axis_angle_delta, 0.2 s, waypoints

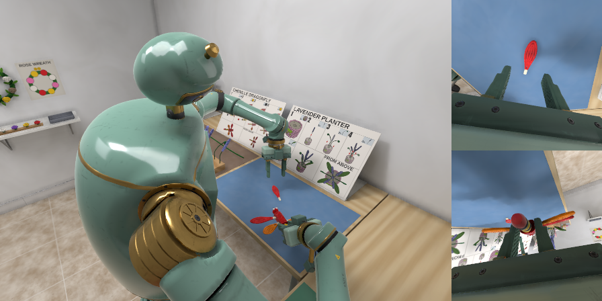R 384 18 74, -14 79 -60, -98 -18 -1, 26. L 435 278 88, -1 -26 -97, 100 -3 0, 53. Base. Camera 126 -487 688, 11 85 -51, 99 -14 -2

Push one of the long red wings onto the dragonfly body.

right position: -0.1 0.6 -0.4; gripper: 2.5
left position: 0.0 0.2 -1.8; rotation: 0.07 0.34 0.94 1.1
base: 0.0 0.0 0.0
